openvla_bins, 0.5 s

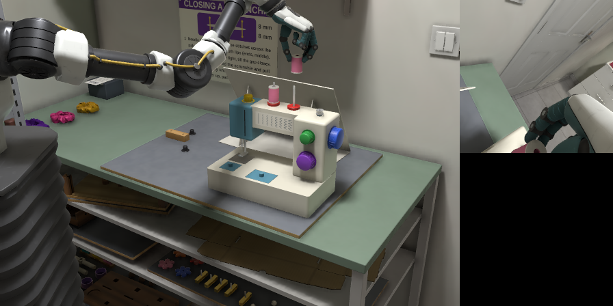R 180 -256 1406, 3 91 42, 100 1 -9, 21, tips 15 27 124, 24 63 125, 6 64 125, -10 43 56, -22 42 51. Base. Camera 1570, -2 -91 -42

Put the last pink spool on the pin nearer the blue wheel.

126 153 143 126 129 126 17 128 128 128 128 128 128 128 128 128 128 128 128 128 128 128 128 128 128
